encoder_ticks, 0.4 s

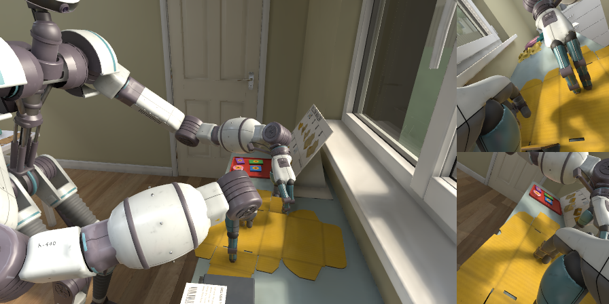R joints 74 33 -51 87 85 -74 -53, 729 -73 820, 1 3 -100, -1 100 3, 119, tips 23 -14 150, 30 130 154, 6 130 154. L joints 68 28 -35 79 76 -66 -45, 830 98 835, 9 -19 -98, -39 90 -21, 37, tips 22 -18 142, 23 -98 144, 8 -54 93. Torso joints 450. Base. Camera 858 -682 1346, -24 89 -39, 96 27 1
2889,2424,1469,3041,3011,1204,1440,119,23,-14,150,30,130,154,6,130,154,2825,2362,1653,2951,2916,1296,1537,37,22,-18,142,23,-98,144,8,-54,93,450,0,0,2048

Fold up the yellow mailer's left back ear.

2888,2416,1455,3026,2995,1203,1448,108,25,-9,151,30,130,154,4,129,157,2838,2333,1637,2954,2888,1300,1573,37,22,-19,142,23,-98,143,8,-54,93,449,0,0,2048
